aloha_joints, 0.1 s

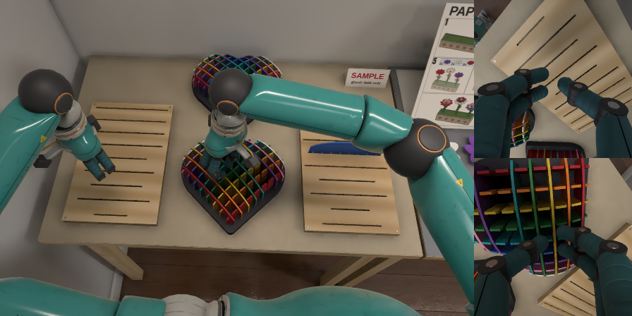R joints 134 5 -71 63 102 -92 -52, 401 232 116, -7 6 -100, -75 65 9, 9, tips 0 -14 145, 12 12 147, -12 13 146. L joints -19 95 67 110 -77 105 72, 358 481 141, 1 0 -100, 64 77 1, 10, tips 0 14 146, 12 -13 146, -12 -13 147. Torso joints 354. Base. Camera 58 170 819, 46 5 -89, 12 -99 1
[-0.330, 1.650, 1.164, 1.927, -1.345, 1.833, 1.265, 0.08, 0.000, 0.014, 0.146, 0.012, -0.013, 0.146, -0.012, -0.013, 0.147, 2.338, 0.090, -1.239, 1.092, 1.782, -1.608, -0.907, 0.07, 0.000, -0.014, 0.145, 0.012, 0.012, 0.147, -0.012, 0.013, 0.146, 0.354, 0.000, 0.000, 0.000]

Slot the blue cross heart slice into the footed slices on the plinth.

[-0.333, 1.651, 1.157, 1.928, -1.347, 1.826, 1.264, 0.08, 0.000, 0.014, 0.146, 0.012, -0.013, 0.146, -0.012, -0.012, 0.146, 2.335, 0.202, -1.271, 1.207, 1.808, -1.597, -0.606, 0.07, 0.000, -0.014, 0.145, 0.012, 0.013, 0.147, -0.012, 0.012, 0.146, 0.356, 0.000, 0.000, 0.000]
